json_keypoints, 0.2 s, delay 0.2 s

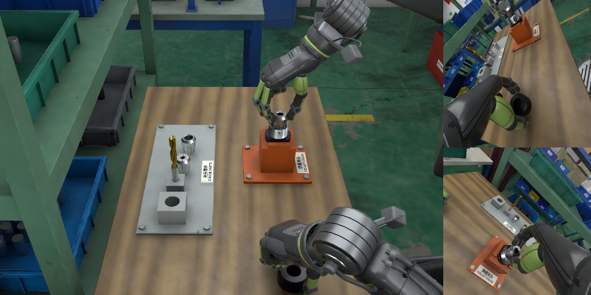R 395 135 133, 1 1 -100, 86 51 1, 24, tips 16 27 124, 24 65 125, 5 66 125, -10 43 56, -22 42 51. L 277 403 22, 0 0 -100, -77 64 -1, 63, tips 15 -9 124, 24 -86 125, 6 -88 125, -10 -40 66, -21 -39 60. Base. Camera 191 888 655, 32 -72 -62, -92 -40 0
{"right": {"points": [394.1, 133.8, 252.8, 375.8, 123.4, 132.6, 414.0, 145.7, 133.0], "thumb": [15.6, 26.6, 124.2], "index": [24.1, 65.2, 125.1], "middle": [5.5, 66.4, 124.8], "ring": [-10.2, 42.8, 56.2], "little": [-21.9, 41.7, 50.8]}, "left": {"points": [276.2, 403.6, 142.0, 244.5, 429.5, 21.8, 308.7, 376.7, 22.2], "thumb": [14.9, -8.9, 124.3], "index": [23.9, -86.3, 125.3], "middle": [6.2, -87.6, 125.4], "ring": [-10.3, -40.0, 66.1], "little": [-21.1, -39.1, 59.5]}, "base": [0.0, 0.0, 0.000]}

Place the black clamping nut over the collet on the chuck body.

{"right": {"points": [393.8, 133.5, 244.0, 381.1, 126.2, 123.8, 408.2, 142.1, 124.1], "thumb": [15.6, 25.5, 124.2], "index": [24.1, 66.3, 125.1], "middle": [5.5, 67.4, 124.8], "ring": [-10.5, 42.3, 55.9], "little": [-21.5, 41.7, 50.7]}, "left": {"points": [276.1, 404.2, 140.4, 257.3, 419.5, 20.3, 295.6, 388.0, 20.5], "thumb": [14.9, -14.0, 124.4], "index": [24.0, -73.3, 125.3], "middle": [6.1, -73.7, 125.5], "ring": [-10.6, -40.1, 66.1], "little": [-21.4, -39.1, 60.0]}, "base": [0.0, -0.1, 0.000]}
